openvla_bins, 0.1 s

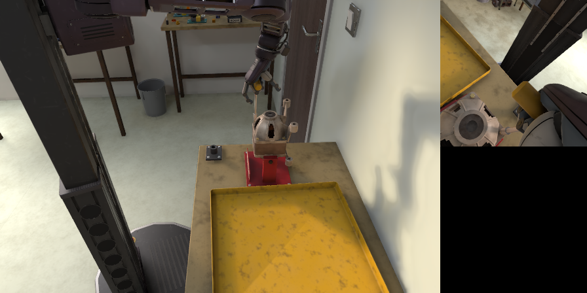R 135 -157 969, 40 74 54, -90 43 7, 55, tips 11 -11 103, 17 34 55, 4 81 105, -8 29 52, -16 26 51. Base. Camera 767, -4 -78 -62

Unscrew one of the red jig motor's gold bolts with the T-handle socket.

125 130 126 130 162 156 179 128 128 128 128 128 128 128 128 128 128 128 128 128 128 128 128 128 128
